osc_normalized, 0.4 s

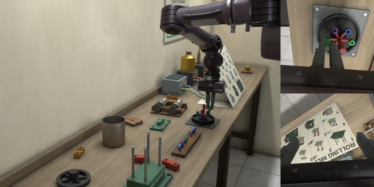R 449 -214 398, 0 0 -100, 0 100 0, 110. L 365 82 80, 0 0 -100, 90 44 0, 8. Base. Camera -541 1198 554, 75 -59 -28, -62 -79 1

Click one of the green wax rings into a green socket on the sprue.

[-0.002, 0.000, 0.001, 0.000, 0.000, 0.000, -1.00, -0.004, 0.001, 0.020, 0.000, 0.000, 0.000, 0.58, 0.000, 0.000, 0.000]
